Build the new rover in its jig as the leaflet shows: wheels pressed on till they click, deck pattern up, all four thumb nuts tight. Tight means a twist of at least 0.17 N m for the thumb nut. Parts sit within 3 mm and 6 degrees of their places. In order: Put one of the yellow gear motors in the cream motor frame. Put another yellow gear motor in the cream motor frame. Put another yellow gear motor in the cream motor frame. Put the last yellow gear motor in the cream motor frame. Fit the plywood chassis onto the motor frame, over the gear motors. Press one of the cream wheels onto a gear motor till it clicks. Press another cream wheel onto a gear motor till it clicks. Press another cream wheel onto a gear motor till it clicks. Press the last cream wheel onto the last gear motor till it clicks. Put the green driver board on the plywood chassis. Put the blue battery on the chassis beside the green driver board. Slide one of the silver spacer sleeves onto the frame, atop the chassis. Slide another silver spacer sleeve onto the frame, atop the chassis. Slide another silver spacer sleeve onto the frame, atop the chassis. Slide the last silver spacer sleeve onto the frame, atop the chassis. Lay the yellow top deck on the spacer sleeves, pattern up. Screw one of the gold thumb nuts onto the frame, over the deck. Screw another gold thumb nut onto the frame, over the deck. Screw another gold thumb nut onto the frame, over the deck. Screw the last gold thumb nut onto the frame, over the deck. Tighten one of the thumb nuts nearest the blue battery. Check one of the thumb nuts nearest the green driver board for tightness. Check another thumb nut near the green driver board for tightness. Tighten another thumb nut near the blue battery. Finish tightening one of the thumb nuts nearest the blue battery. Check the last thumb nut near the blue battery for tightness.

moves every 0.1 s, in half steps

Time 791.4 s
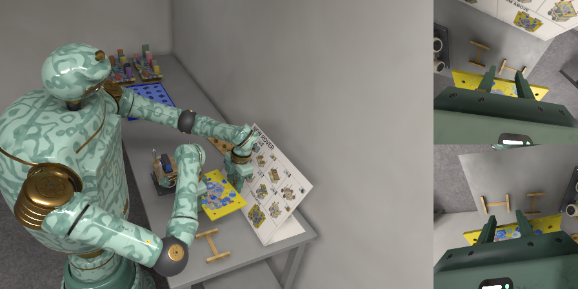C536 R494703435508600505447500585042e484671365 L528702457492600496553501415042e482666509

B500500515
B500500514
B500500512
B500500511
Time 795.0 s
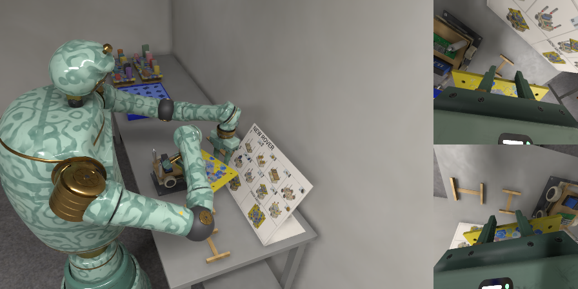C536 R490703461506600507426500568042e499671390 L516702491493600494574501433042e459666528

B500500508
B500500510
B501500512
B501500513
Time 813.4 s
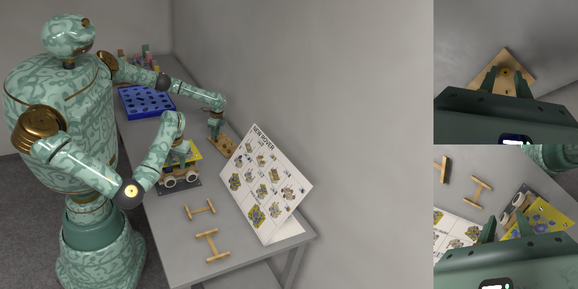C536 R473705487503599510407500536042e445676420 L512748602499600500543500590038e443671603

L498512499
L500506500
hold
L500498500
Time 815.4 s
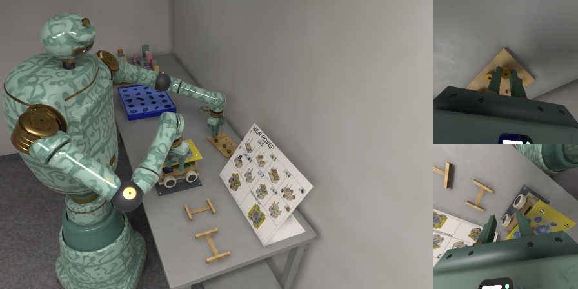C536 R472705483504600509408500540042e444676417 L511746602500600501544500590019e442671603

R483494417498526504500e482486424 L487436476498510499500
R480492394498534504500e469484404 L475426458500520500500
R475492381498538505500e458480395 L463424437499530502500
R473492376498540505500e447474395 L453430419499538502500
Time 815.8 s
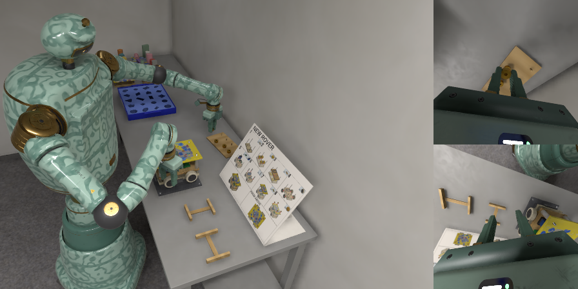C536 R468703460503600507421498562042e438673398 L506730591501600501558499581019e437666611

R473492376498540505500e438472399 L448438411499542502500
R476490375498540505500e429470406 L446440407499544502500
R476490375498542505500e422466412 L446440405499544502500
R475492372496542505500e416464420 L446440405499544502500
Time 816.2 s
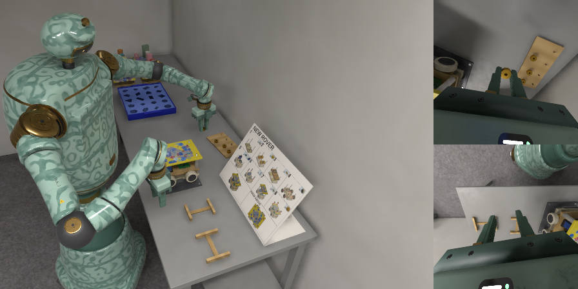C536 R463701434502600505443497582042e423667378 L495718572501600501580499559019e436662614

R475492372496542505500e412462427 L445442404499546502500
R474492374497540503500e408458436 L443444404499546502500
R473492376497540503500e408452445 L443446404499546502500
R476492388497536503500e422452460 L444456402499546502500
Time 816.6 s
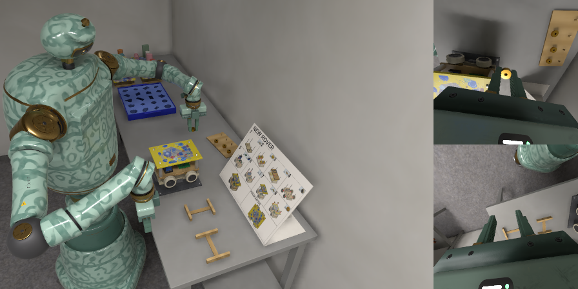C536 R457700408501600502470498595042e404658364 L484706552501600500595499530019e441660611

R481492406497530503500 L443468399501548503500
R487496432497522501500 L442478397501550503500
R490498458497514501500 L441486394499550502500
R496498480 L440490391499552502500
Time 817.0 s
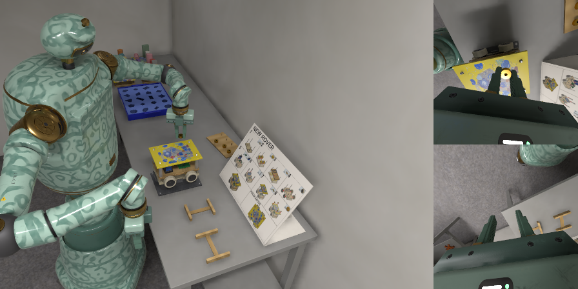C536 R455699395500600500484500599042e393650359 L471702530500600500600500493019e451660600

R498498495 L439492393500552500500e551512413
L438492395500550500500e545512406
L440494396497548501500e539510399
L445500404497544501500e529514403
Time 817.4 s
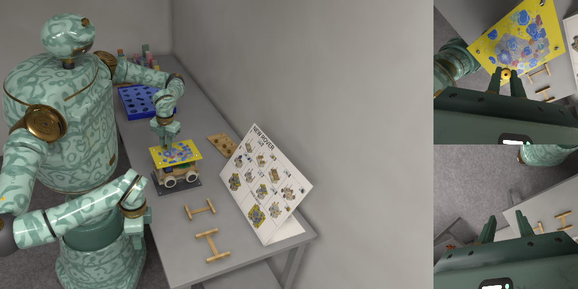C536 R455699395500600500484500599042e393650359 L459701507500600500591500458019e462661580

L452510417500540500500e517520413
L466518440500530500500
L479522464497518501500
L490518484497508501500
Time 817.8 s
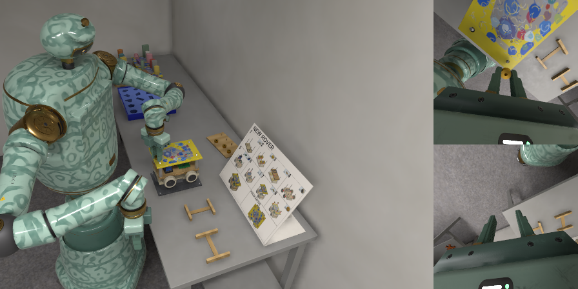C536 R455699395500600500484500599042e393650359 L453704496500600500581500442019e463666566

L495512496
L500506500
hold
hold
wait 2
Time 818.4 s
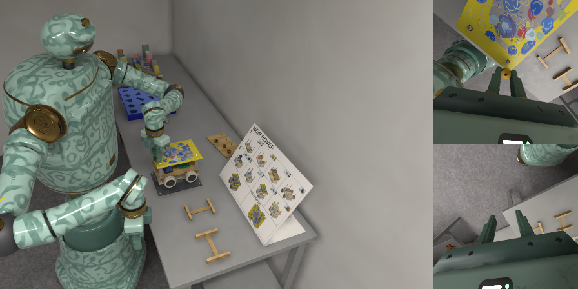C536 R455699395500600500484500599042e393650359 L453706496500600500581500441019e463668565

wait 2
L503500503
L506500507
L509504513501500498500
L510508516
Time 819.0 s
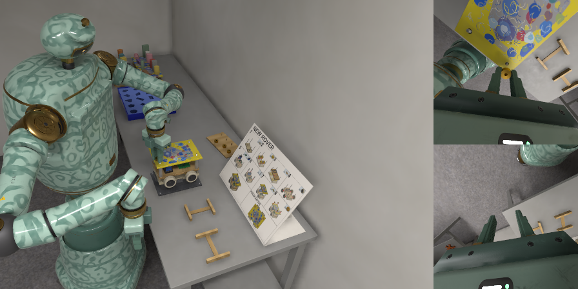C536 R455699395500600500484500599042e393650359 L454706497500600500581500441019e462668567

L508512512
L505512504
L502512501
L500510500
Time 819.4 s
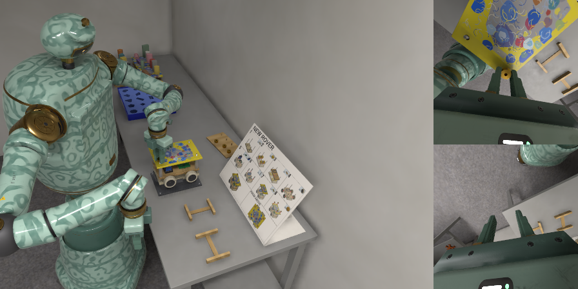C536 R455699395500600500484500599042e393650359 L455709499500600500581500441019e461670569

L499508502
L499504502
hold
hold
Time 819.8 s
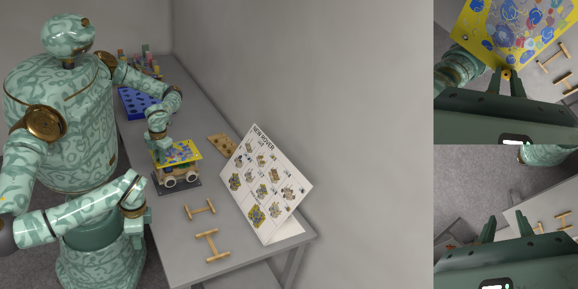C536 R455699395500600500484500599042e393650359 L455710499500600500581500441019e460671569

L500500500500534500500e493516497
L500500500501570498500
L500500500501592498500
L500500500500602500500e492514499
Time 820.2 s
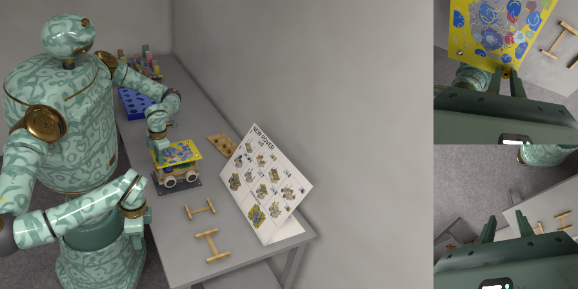C536 R455699395500600500484500599042e393650359 L455710499500600500549500413019e459675568

L500502500500606500500e497504501
L500502500501608498500
L500502500501606498500e498504499
L501502498500606500500e502496501
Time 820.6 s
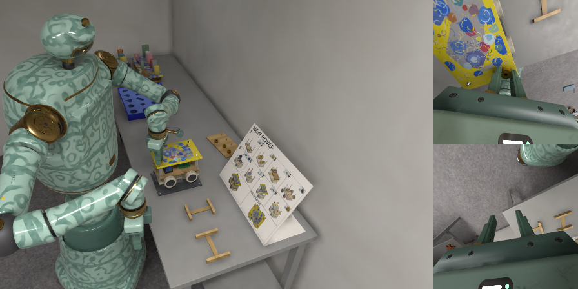C536 R455699395500600500484500599042e393650359 L455710499500600500473500404019e458676568

L501502498500606500500
L501502498501608498500e498504499
L499502497501608498500e500500500
L499502497500606500500e500500500
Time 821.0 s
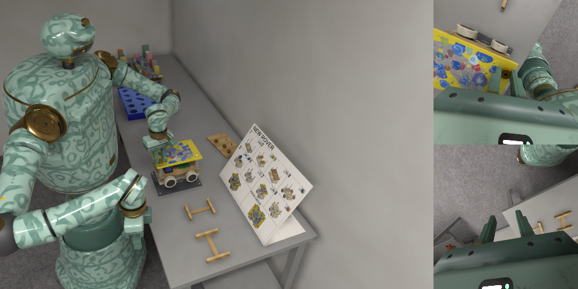C536 R455699395500600500484500599042e393650359 L455710499500600501413500451019e458675568

L499502497500608500500e500502500
L499502497500606500500e500502500
L498502499500606500500
L496502498500606500500
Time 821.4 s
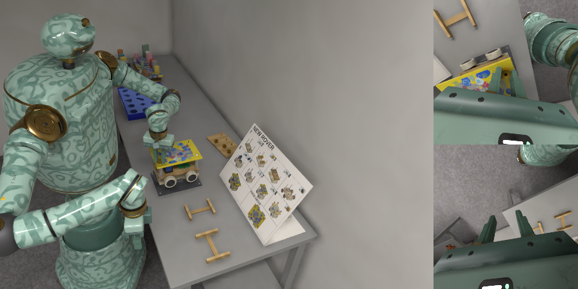C536 R455699395500600500484500599042e393650359 L455710499500600500404500527019e458676568

L496502498500598500500
L496502498500584500500
L496502498500552500500
L496502498500520500500
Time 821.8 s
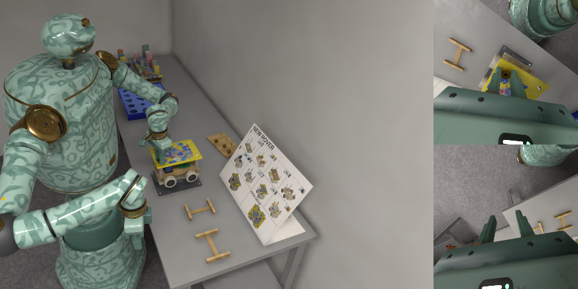C536 R455699395500600500484500599042e393650359 L456711499500600500434500575019e456679567

hold
hold
L500500500500500500500
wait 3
L498500499500500500511
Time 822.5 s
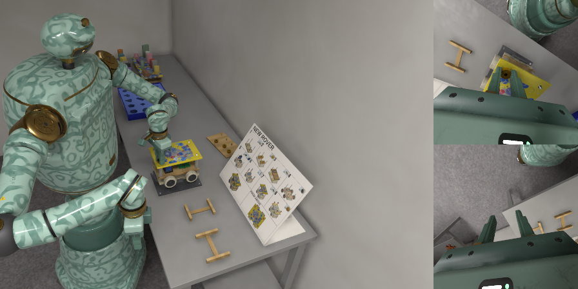C536 R455699395500600500484500599042e393650359 L456710499500600500436500577019e456679567

hold
hold
hold
L499498502500486500500
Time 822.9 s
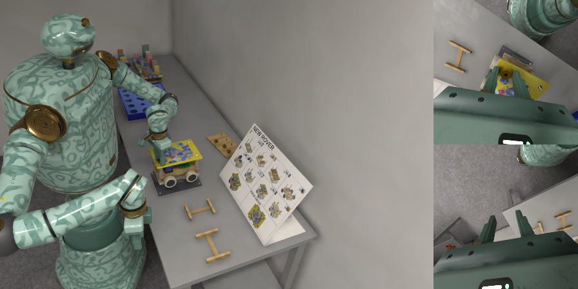C536 R455699395500600500484500599042e393650359 L455711499500600500435500576030e456679567

L497500501500452500500
L498502499500422500500
L498500499498402499500e514476508
L498498499498392499500
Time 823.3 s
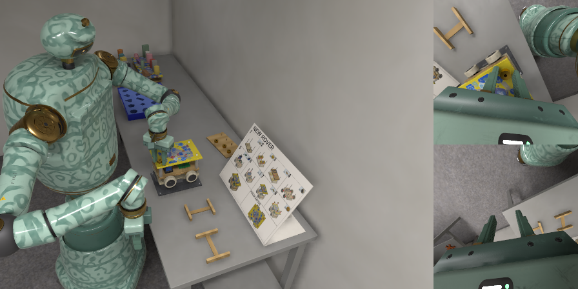C536 R455699395500600500484500599042e393650359 L455711499500600500403500526030e458675568

L497498501500392500500e515474507
L500500500500392500500
L500500500499392502500
L500498500497390501500e513472506
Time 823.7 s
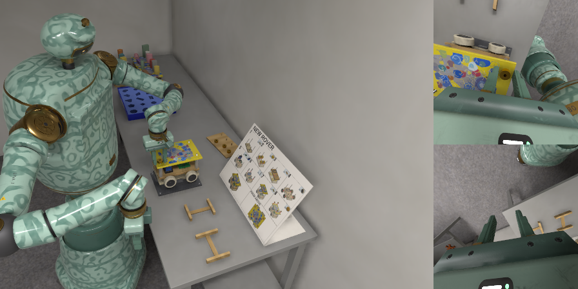C536 R455699395500600500484500599042e393650359 L455711499500600500414500448030e461669569

L499498502498390499500
L497498501500392500500
L500498500499392502500e509474500
L500500500499390502500
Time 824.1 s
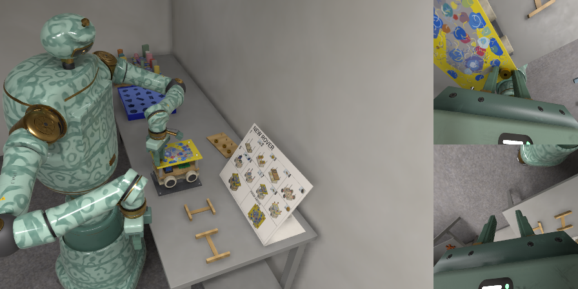C536 R455699395500600500484500599042e393650359 L455711499500600500478500402030e464663570

L500500500500390500500
L500498500500392500500e509474500
L500498500500390500500
L499500502500390500500
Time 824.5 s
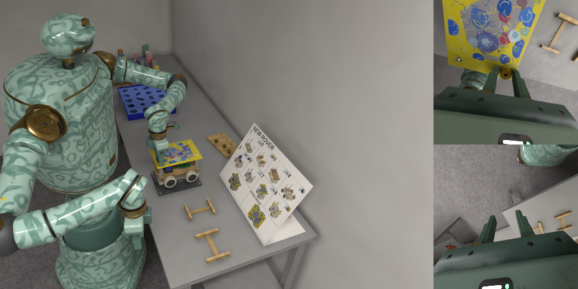C536 R455699395500600500484500599042e393650359 L455711499501600501555500417030e466657570

L497500501500390500500e507476499
L498498499499390502500
L498498499499390502500
L500498500500392500500
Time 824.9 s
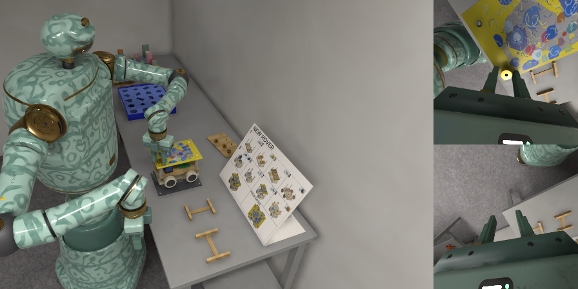C536 R455699395500600500484500599042e393650359 L455711499500600501599500483030e467651570

L500500500500392500500e505480498
L500500500498392499500
L497498501498390499500
L499498502499390502500
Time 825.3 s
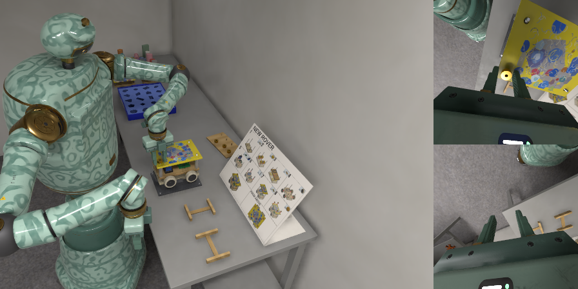C536 R455699395500600500484500599042e393650359 L455711499501600500581499559030e469646569

L500500500499392502500e503480497
L500500500499394502500
L497498501500402500500
L497498501500422500500
